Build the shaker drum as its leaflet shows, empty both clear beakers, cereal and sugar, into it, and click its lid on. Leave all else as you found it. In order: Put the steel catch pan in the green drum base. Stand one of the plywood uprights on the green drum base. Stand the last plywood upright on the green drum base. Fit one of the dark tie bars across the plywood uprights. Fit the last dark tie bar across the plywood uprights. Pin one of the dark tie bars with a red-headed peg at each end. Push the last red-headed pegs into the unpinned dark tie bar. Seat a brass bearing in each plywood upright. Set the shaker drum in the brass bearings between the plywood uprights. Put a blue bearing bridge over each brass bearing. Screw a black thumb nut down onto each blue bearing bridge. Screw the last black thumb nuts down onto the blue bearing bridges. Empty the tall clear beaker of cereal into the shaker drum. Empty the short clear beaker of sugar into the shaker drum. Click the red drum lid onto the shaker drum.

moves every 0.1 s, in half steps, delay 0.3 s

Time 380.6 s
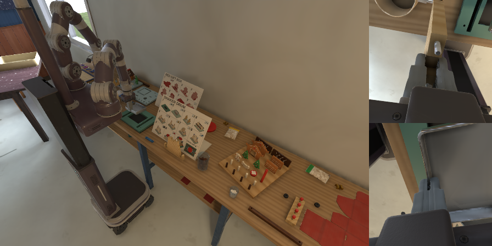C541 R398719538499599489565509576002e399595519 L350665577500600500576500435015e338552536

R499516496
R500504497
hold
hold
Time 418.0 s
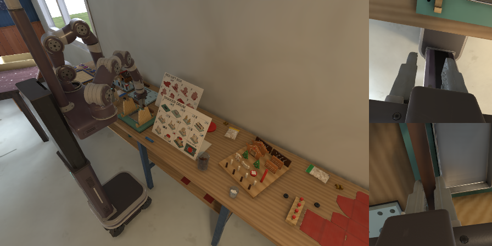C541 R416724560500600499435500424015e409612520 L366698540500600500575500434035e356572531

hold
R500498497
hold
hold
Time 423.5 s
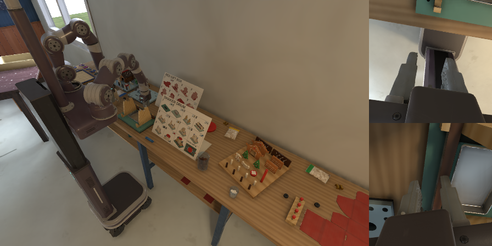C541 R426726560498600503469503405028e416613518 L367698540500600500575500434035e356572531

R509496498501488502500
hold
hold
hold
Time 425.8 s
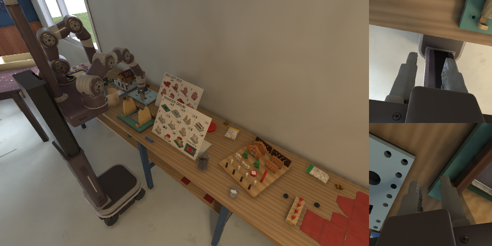C541 R411723587495600505501505400028e400613542 L345698565500600500576500435035e334572555

B503521501
B502509501
B506505500
B514510500
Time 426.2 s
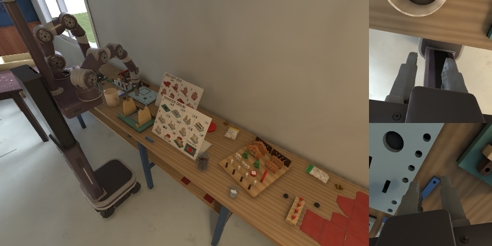C541 R396723604495600504501504400028e385612559 L330698581500600500576500435035e319572571

B524519500
R495502512499500498500 B533526501
B540531501
B546536501
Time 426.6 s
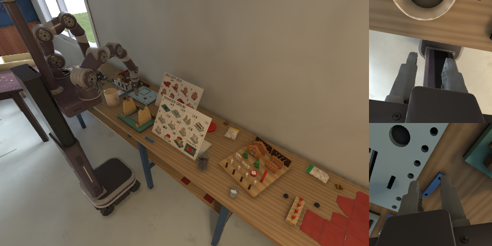C541 R397722607495600505501506400028e385613567 L331697584500600501576501435035e319572579

B549539501
B550540501
B549539501
B546536501
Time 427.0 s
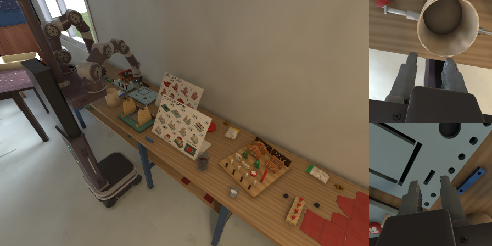C541 R396723632495600505502505400028e386613591 L331698610500600500576500435035e320572604

B541532501
B535528501
B528522501
B518515500
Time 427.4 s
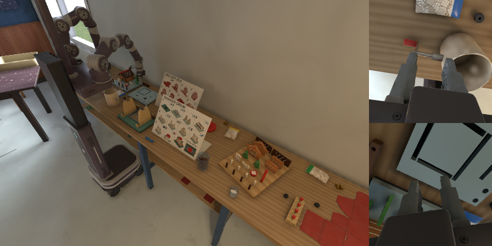C541 R397723660495600504502505400028e386612617 L331698637500600500576500435035e320572630

B509507500
hold
hold
hold
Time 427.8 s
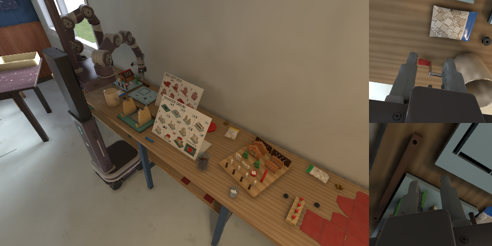C541 R397723673495600504502504400028e386612628 L331698650500600500576500436035e320572640

hold
hold
hold
hold
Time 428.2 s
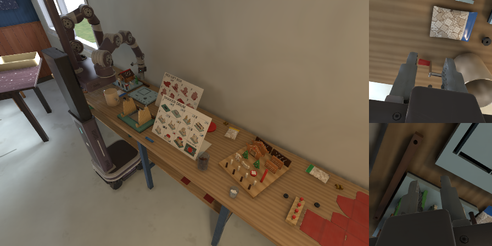C541 R397723672495600505502505400028e386612629 L331697649500600500576500436035e321572641

hold
hold
R503498497503486500500
R509500498504468502503
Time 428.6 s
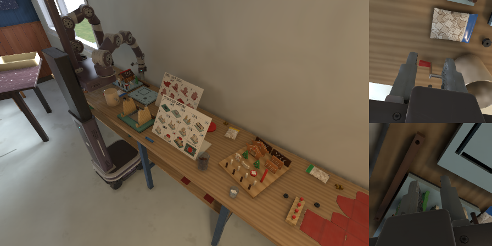C541 R397723673495600505502505400028e386612629 L332698651500600500576500436035e321572641

R512500495507448502500
R507498489510432499503
R496496477512424498500
R485498463513424500500
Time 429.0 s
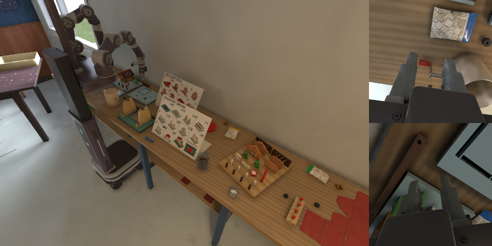C541 R398723673494600506514506401031e387613628 L331698650500600500576500436035e321572641

R478498458513424500500
R478498461514422498504
R487498472514422498500
R501498486515422496500
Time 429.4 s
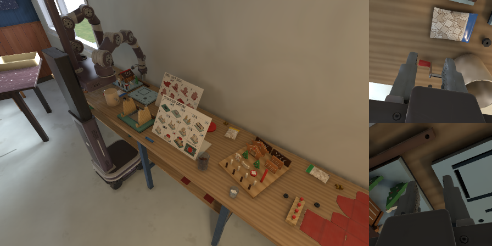C541 R397723668490599510568514428034e389609625 L332698650500600500576500436035e321572641

R522498511516422494500
R537498532517422496504
R546498540517424496500
R547498541520424493500
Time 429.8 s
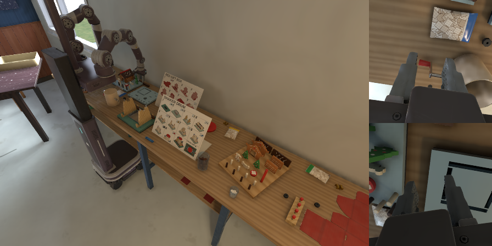C541 R396723663485598514596517480038e391609622 L332698650500600500576500436035e321572641

R541504531522426492500
R534512522522428492500
R523524512519436492500
R512534505516448492500
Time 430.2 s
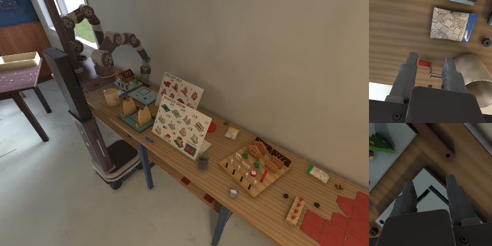C541 R405723671481597517594514531042e396615621 L332698650500600500576500436035e321572641

R501536504512470495500
R494528505504490499500
R494514502
hold
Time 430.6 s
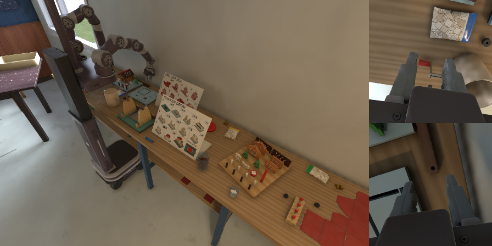C541 R410729675477595520566501575042e400627621 L332697650500600500576500436035e321572641

hold
R500498497
hold
hold
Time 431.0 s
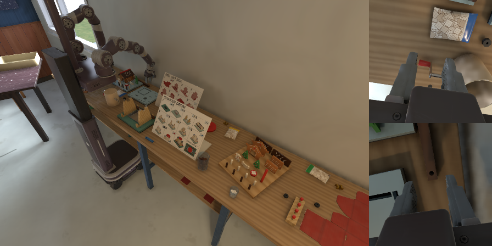C541 R410732676476595520565500576042e399629621 L332698650500600500576500436035e321572641

R497518503
R492538506
R489546509502500499500
R489546509
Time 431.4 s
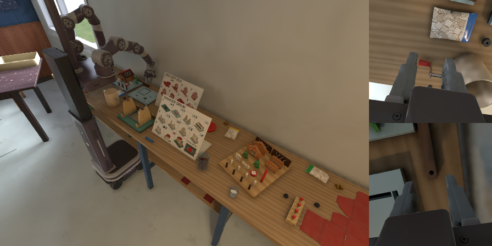C541 R410733676476595520565500576042e399631621 L332697650500600500576500436035e321572641

R491540505
R491526502
R494510499
hold
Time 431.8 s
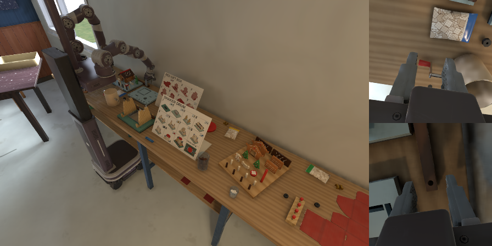C541 R408743678477595520565500576042e398642622 L332698650500600500576500436035e321572641

R500498500
R499498498500500500460
R499498498500500500460
R499498498500500500460
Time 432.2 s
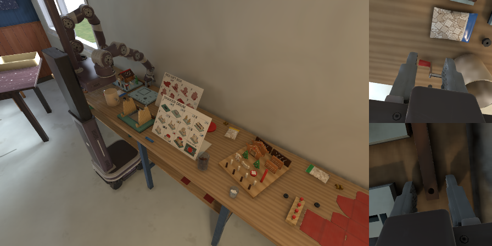C541 R407746678477595520565500576042e397644621 L332698650500600500576500436035e321572641

hold
hold
hold
R499478498
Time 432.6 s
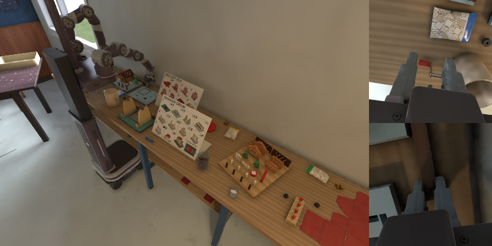C541 R407746679477595520565500576015e397644622 L332698650500600500576500436035e321572641

R499456498 L502498499500502500500
R500430500 L517498504500514500500
R500410500 L536500512500530500503
R500400497 L559500521500550500500
R500396497 L581498532500566500500
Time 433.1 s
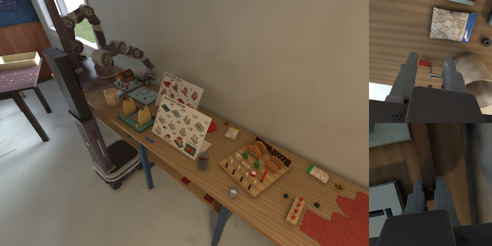C541 R407737679477595521565499576015e397635622 L333697651500600500573500432035e322572641

R499396496 L588498534500572500500
R499398490 L591498534499574498500
R502412465 L592498535500576497500
R503432438498498501500 L590498537500576497503
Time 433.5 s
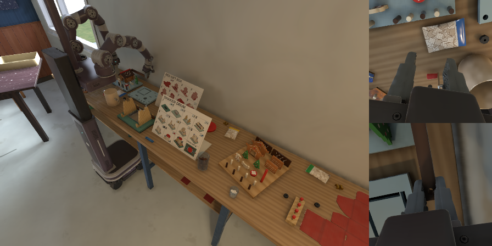C541 R407715678477595521565499576015e397614621 L349698657499600500536500407038e329575643

R505460415 L591498534500574497500
R504490405 L591498534500574497500
R503522419 L582498530502568499500
R502542443 L570500528502558499500
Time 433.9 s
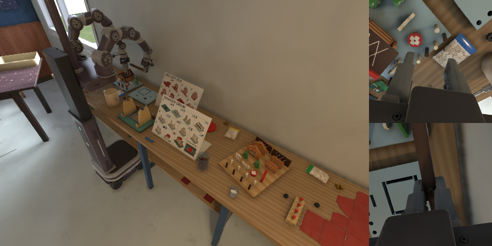C541 R408701666477595521565499576015e396597613 L370698665499600500480500402041e338581646

R500544469500498500500 L551500520500542497500
R499532490 L530498514500526497500
R497516497 L511498507502512499500
L501498502
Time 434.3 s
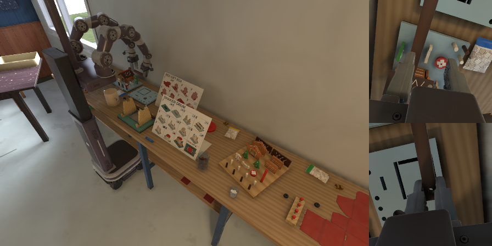C541 R409708654476595520564500577015e399599608 L385698671499600500440500420041e345588648

hold
hold
hold
hold
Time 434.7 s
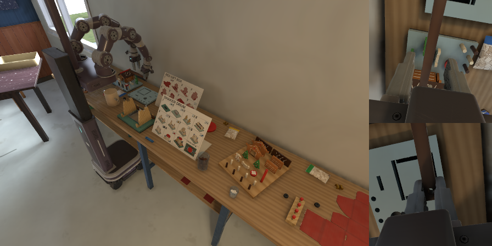C541 R409711654477595520564500577015e399600608 L387698672500600500436500423041e346589648

L497498500
R497498500 L496498501
hold
hold
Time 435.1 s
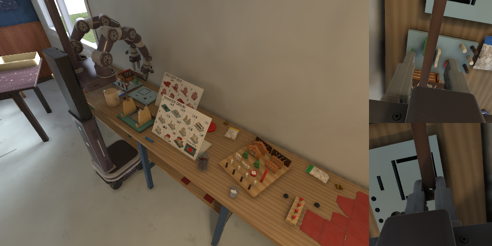C541 R409711654477595520564500577015e399600609 L387698672500600500436500423041e346589648

hold
L502518496
L503538495
L503550495
L500550497500502497500
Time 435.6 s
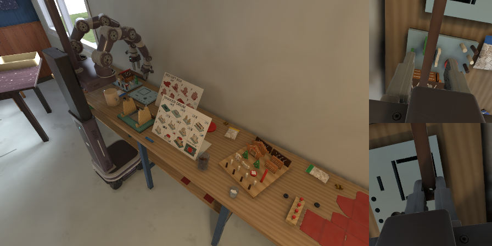C541 R409711654477595520564500577015e399600609 L387698673500600501436500423041e347590649

L499540498
R497496500 L499526498
L499512498
hold
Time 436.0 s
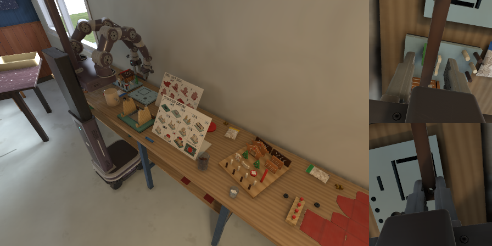C541 R409711654477595520564500577015e399600609 L388709672500600500435500424041e350598650

hold
L497498500500500500460
L497498500500500500460
L499498498500500500476
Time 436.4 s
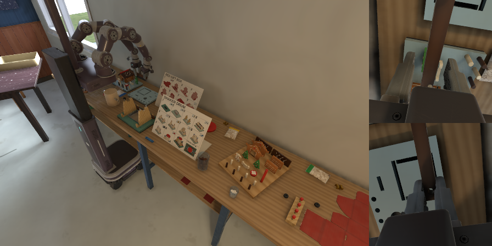C541 R409711654477595520564500577015e399600609 L388712672501600500435501424041e350599650

hold
hold
hold
hold
R497498500500500500521 L499498498500500500500
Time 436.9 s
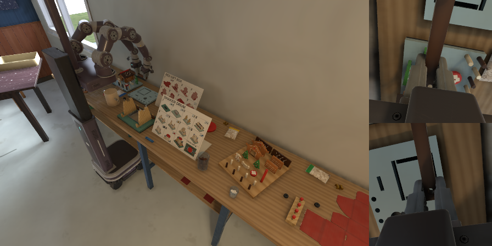C541 R409711654477595520564500577015e399600609 L388712672501600500435501424015e350599650

hold
hold
hold
hold
hold
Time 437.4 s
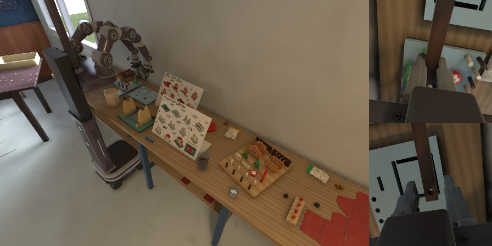C541 R409711654476595520564500577036e399600609 L388712672501600500435501424015e350599650

hold
hold
R497498497
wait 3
R514490486
R530478470
R537462448
R536448428
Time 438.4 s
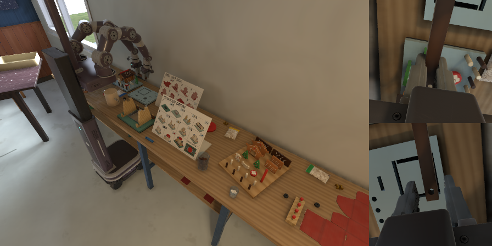C541 R409710653476595520564500577036e400600608 L388712672501600500435501424015e350599650

R519438417
R501436413
R492440418
R492446428
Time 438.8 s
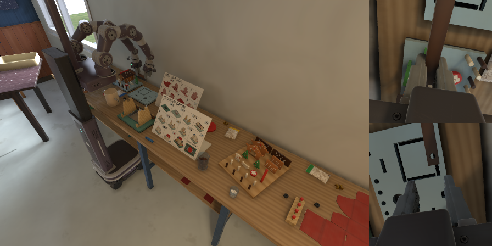C541 R417701641477595521564499577036e402589597 L388712672500600500435500424015e350599650

R495458447 L497498500
R495472465 L497496500
R496488483 L497484500
L498472501
